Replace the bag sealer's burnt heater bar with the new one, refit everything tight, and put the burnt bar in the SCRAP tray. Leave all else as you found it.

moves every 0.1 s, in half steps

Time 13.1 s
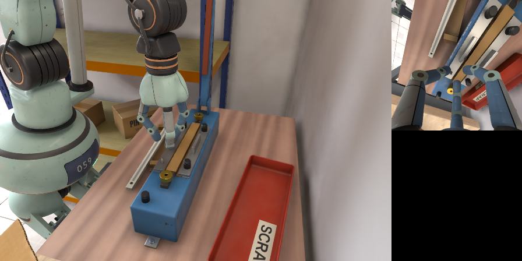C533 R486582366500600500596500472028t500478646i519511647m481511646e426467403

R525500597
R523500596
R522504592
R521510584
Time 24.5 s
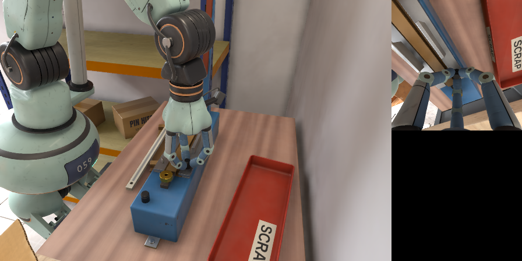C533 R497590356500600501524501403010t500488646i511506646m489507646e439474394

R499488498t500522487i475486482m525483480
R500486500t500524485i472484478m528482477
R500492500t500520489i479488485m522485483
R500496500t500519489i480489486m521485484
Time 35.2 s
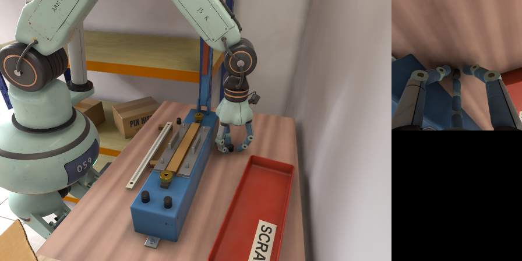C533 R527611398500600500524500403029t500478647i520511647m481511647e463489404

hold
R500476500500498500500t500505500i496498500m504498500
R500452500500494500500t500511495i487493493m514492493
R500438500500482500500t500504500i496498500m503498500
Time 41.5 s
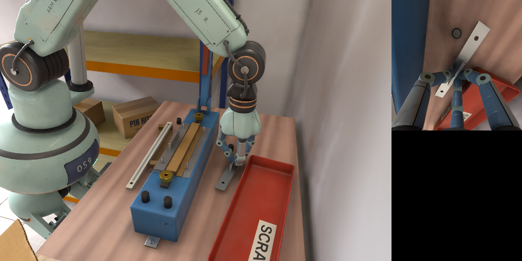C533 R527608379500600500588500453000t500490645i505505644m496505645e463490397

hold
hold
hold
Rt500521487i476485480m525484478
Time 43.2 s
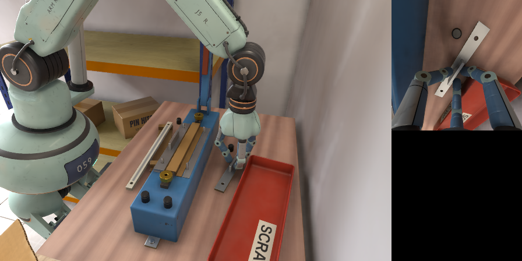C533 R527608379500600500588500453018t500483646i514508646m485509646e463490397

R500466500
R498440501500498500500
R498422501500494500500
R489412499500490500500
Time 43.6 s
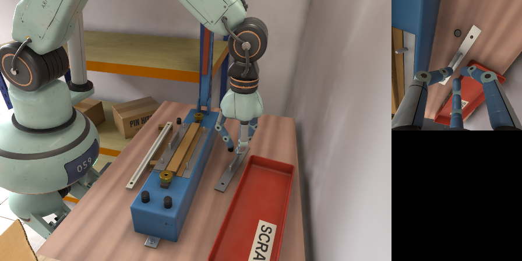C533 R527594379500600500590499456018t500483646i515508647m485509646e457485398

R474414498501490502500
R451430497501490502500
R425458495500490500500
R408480494500490500500
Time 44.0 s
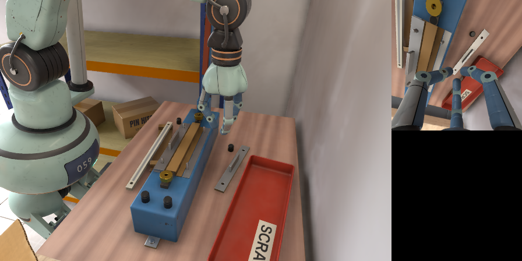C533 R514582378501600500593499463018t500483646i515508647m485509646e444476401

R401492494501490502500
R406500495501490502500
R410508496501490502500
R425516495499492503500
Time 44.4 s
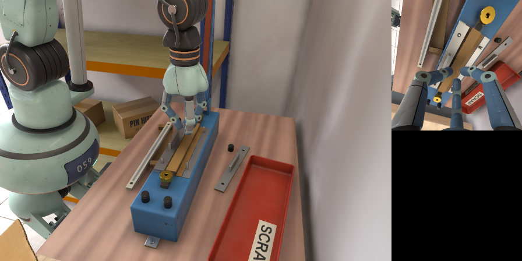C533 R496582378500600500595500469018t500483646i515508647m485509646e430468404

R453530497498494501500
R479536499
R494530500501498502500
R500518500
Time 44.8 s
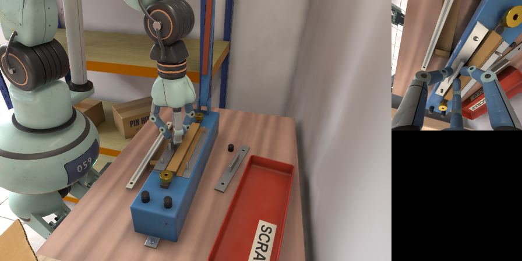C533 R490588377500600500596500472018t500483646i515508647m485509646e429468404

R500508500
hold
hold
Rt500504500i496498500m504498500
hold
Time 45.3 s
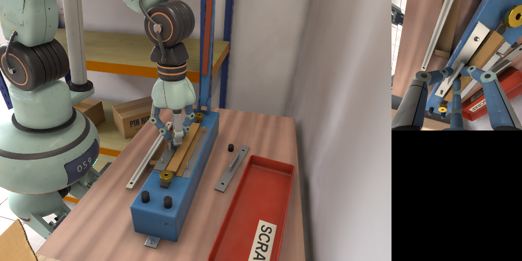C533 R490589377500600500596500472017t500484646i514508647m486508646e429469403

Rt500504500i496498500m504498500
Rt500504500i495497500m504497500
Rt500499500i498498500m504497500
Rt500499500i500500499m504497500
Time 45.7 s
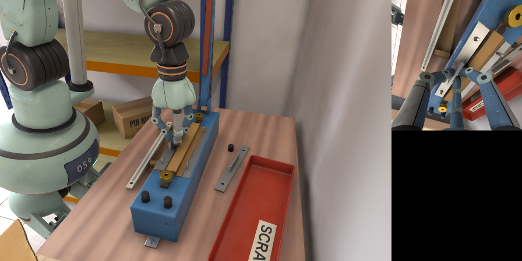C533 R490589377500600500596500472009t500487647i510506647m490506647e429468403

Ri501500499m505497499
Rm505496500
Rt500509496i489493494m511493493
Rt500525485i470483477m528482474
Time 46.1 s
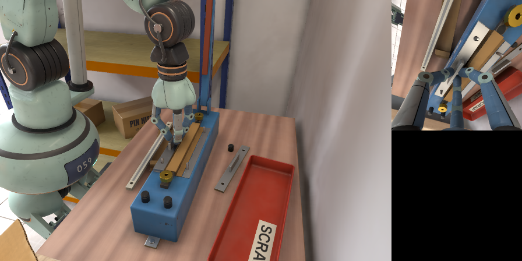C533 R490589377500600500596500472005t500486647i509505646m495505647e429469403

Rt500536471i460477456m538476452
Rt500538467i460477450m539476446
Rt500538468m539476447
Rt500537469i461476451
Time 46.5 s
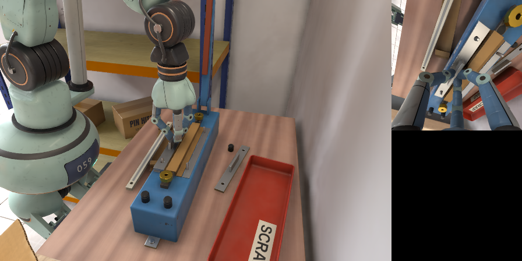C533 R490589377500600500596500472000t500489645i505504644m496504645e429469403

Rt500536470
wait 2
R500492500
R500484500
R500480500
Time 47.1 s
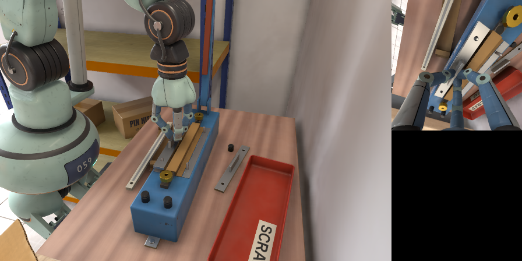C533 R490588377500600500596500472000t500489645i505504644m496504645e429468404

R500478500
R500472500
R500466500
R500476500
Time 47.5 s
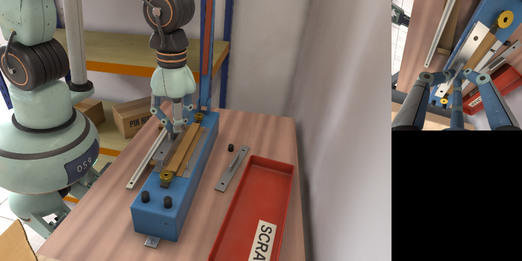C533 R490582377500600500596500472000t500489645i505504644m496504645e425467405

hold
R500500500
hold
R496498499
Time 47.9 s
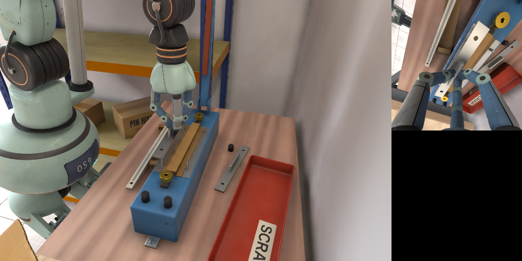C533 R490581377500600500596500472000t500489645i505504644m496504645e425467406

R477500495
R456504489
R439518482
R431536476500498500500
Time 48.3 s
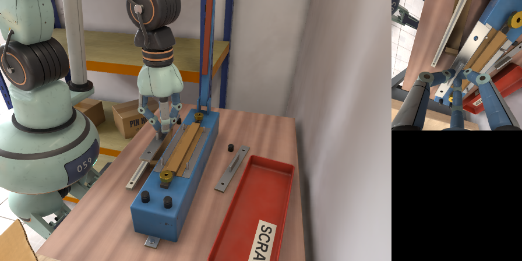C533 R483581376500600500596500472000t500489645i505504644m496504645e420465407

R428548473
R427552471
R425550470
R423546470498502501500
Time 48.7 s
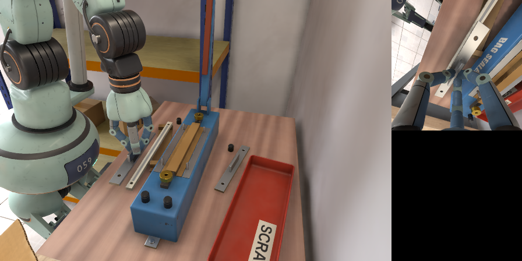C533 R465593369500600500596500473000t500489645i505504644m496504645e420465406

R432544474
R446548478
R468546487501502502500
R487542494
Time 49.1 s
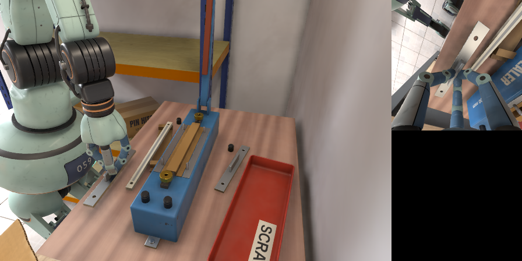C533 R454602365500600500596500472000t500489645i505504644m496504645e423467401

R497532499
R500520500
R500508500
hold
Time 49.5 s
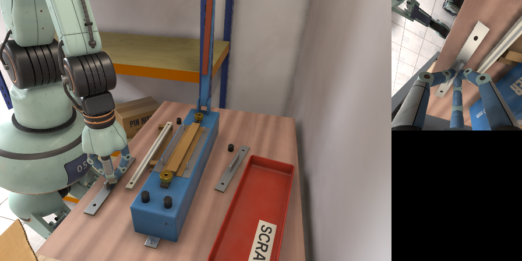C533 R453608364500600501596501471000t500489645i505504644m496504645e427469397

hold
R500500500t500521487i476485480m525484478
Rt500501500i499500500m501500500
Rt500498500i501501500m498501500
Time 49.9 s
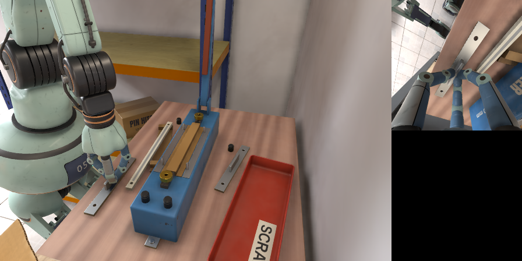C533 R453608364500600500596500471001t500488645i506505645m495505646e427469397

Rt500496500i503502500m497502500
Rt500497499i503501499m498501499
hold
Ri503501500m496502500
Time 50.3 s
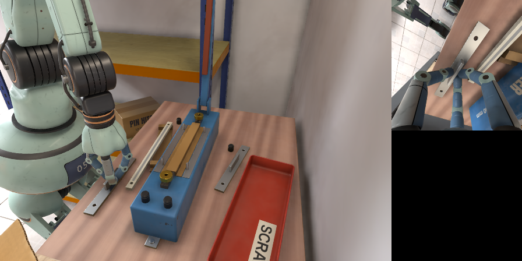C533 R453608364500600500596501471009t500484645i509507644m492507646e427469397

Rt500500501i504501502m494502501
Ri504501502m494502501
Rt500499501i504501501
Rt500499501i503501501
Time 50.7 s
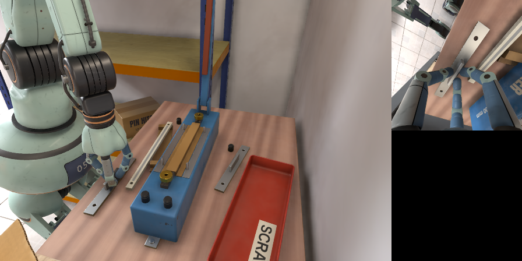C533 R453608364500600500596501471015t500484646i513508646m487509647e427469397

Rm498500500
hold
R500492500
R500478500
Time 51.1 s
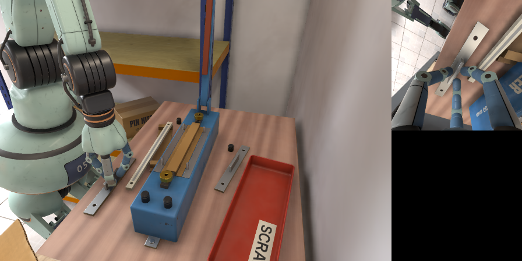C533 R453607364500600500596501472019t500483647i515509646m485509647e427469398

R500468500
R500466500
R500476500
R500488500
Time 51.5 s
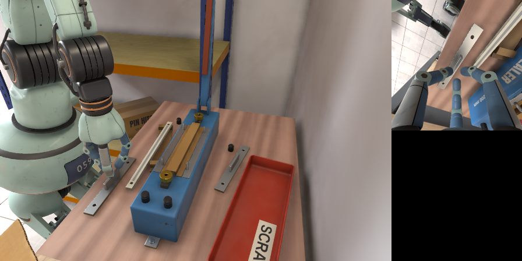C533 R453601364500600500596500471019t500483647i515509646m485509647e422466403

hold
hold
Rt500499500
Rt500490503i508505503m492504503
Rt500470506i526515506m474515506
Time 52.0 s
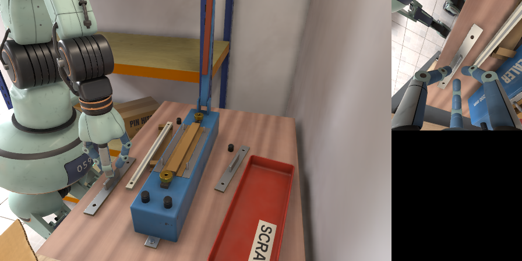C533 R453601364500600500596501471023t500480647i516510647m483510647e422466403

Rt500454504i544525503m456525503
Rt500449497i546527497m454526497
Rt500464494i532519494m468518494
hold
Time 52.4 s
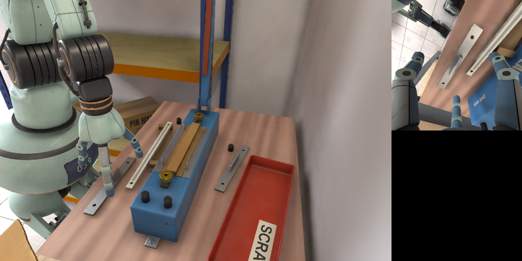C533 R453601364500600500596501471141t500421648i567539648m432539648e422466403

hold
Rt500499499
Rt500506500i497498499m503499499
Rt500516503i488493503m512494503
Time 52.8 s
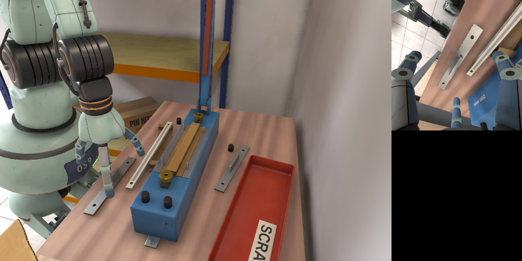C533 R453601364500600500596501471142t500420647i569540647m430540647e422466403

Rt500528506i474485506m525486506
Rt500527504i474484504m526485504
Rt500520501i479488501m520488501
Rt500512498i487492498m513492498
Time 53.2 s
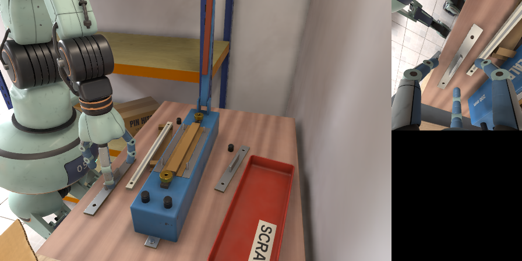C533 R453601364500600500596501471078t500453652i540523651m459524651e422466403

Rt500510497i490494497m510494497
Rt500512495i491495496m509495496
Rm507496497
Rm504498498
